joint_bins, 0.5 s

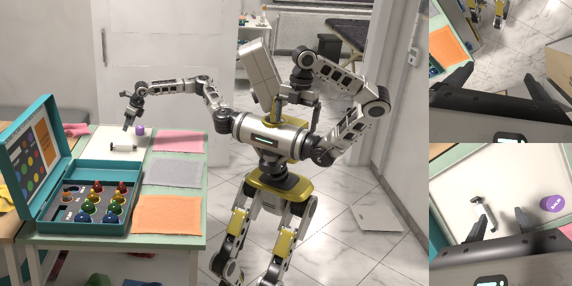R joints 72 132 -81 89 -87 67 27, 104 -735 109, 14 -33 -93, -92 -38 -1, 60. L joints -13 147 61 86 -30 115 -130, 287 184 441, 0 0 -100, 0 100 0, 110. Torso joints 328. Base. Camera 1463 654 955, -76 -49 -43, -56 82 5

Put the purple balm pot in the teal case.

144 141 111 79 140 132 79 139 128 128 128 129 128 128 128 255 128 128 128 128
